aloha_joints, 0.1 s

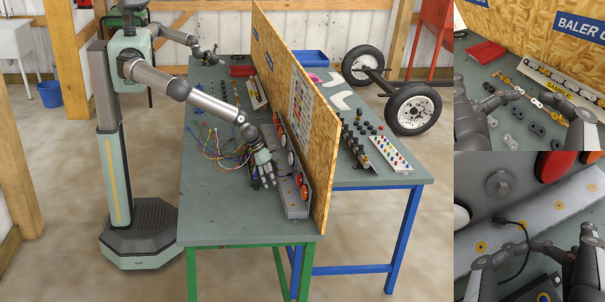R joints 87 49 -121 50 -32 -2 -144, 739 -602 58, 53 -26 -81, -42 -91 2, 0, tips 0 -10 129, 23 88 140, 0 6 132, -23 81 144. L joints 65 87 -76 125 -43 -63 -134, 562 515 227, 73 50 -47, 57 -82 1, 25, tips 0 23 129, 23 -102 129, 0 -20 131, -23 -103 129. Torso joints 822. Base. Camera 429 -2123 1057, 5 87 -49, 100 -5 0
[1.130, 1.522, -1.326, 2.179, -0.742, -1.097, -2.337, 0.20, 0.000, 0.023, 0.129, 0.023, -0.102, 0.129, 0.000, -0.020, 0.131, -0.023, -0.103, 0.129, 1.517, 0.853, -2.114, 0.873, -0.562, -0.035, -2.520, 0.00, 0.000, -0.010, 0.129, 0.023, 0.088, 0.140, 0.000, 0.006, 0.132, -0.023, 0.081, 0.144, 0.822, 0.000, 0.000, 0.000]

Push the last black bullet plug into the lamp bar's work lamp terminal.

[1.129, 1.524, -1.327, 2.180, -0.740, -1.097, -2.338, 0.20, 0.000, 0.023, 0.129, 0.023, -0.102, 0.129, 0.000, -0.020, 0.130, -0.023, -0.103, 0.129, 1.576, 0.897, -2.113, 0.955, -0.604, -0.067, -2.522, 0.00, 0.000, -0.006, 0.126, 0.023, 0.089, 0.141, 0.000, -0.002, 0.127, -0.023, 0.080, 0.145, 0.822, 0.000, 0.000, 0.000]
